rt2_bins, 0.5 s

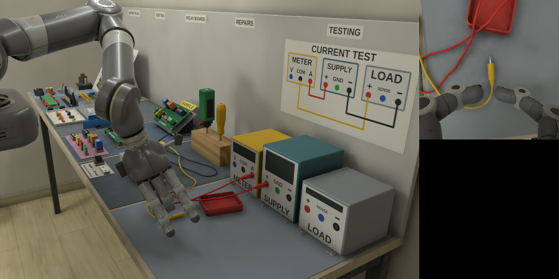R 394 -226 42, 32 -10 -94, -17 -98 5, 14, tips 0 -20 158, 30 125 157, 0 18 160, -30 124 157. Base. Camera 26 -950 509, 53 77 -35, 83 -56 0

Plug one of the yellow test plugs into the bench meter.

0 128 123 117 131 146 141 231 128 128 128 128 128 128 128 128 128 128 128 128 128 128 128
